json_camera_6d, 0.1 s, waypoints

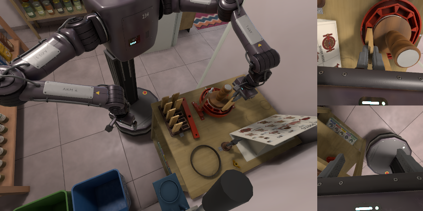R -179 99 780, -6 48 87, -93 -35 12, 110. L 418 -39 805, -6 49 87, -38 -82 43, 8. Base. Camera 1618, 6 -48 -87
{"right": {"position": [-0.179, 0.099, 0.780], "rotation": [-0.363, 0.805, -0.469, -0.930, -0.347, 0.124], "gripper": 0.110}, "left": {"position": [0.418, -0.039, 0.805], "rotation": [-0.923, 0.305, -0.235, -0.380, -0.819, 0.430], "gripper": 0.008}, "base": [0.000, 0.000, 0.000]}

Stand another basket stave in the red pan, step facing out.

{"right": {"position": [-0.179, 0.100, 0.779], "rotation": [-0.363, 0.805, -0.469, -0.930, -0.347, 0.124], "gripper": 0.110}, "left": {"position": [0.418, -0.039, 0.806], "rotation": [-0.924, 0.301, -0.236, -0.377, -0.821, 0.428], "gripper": 0.000}, "base": [0.000, 0.000, 0.000]}
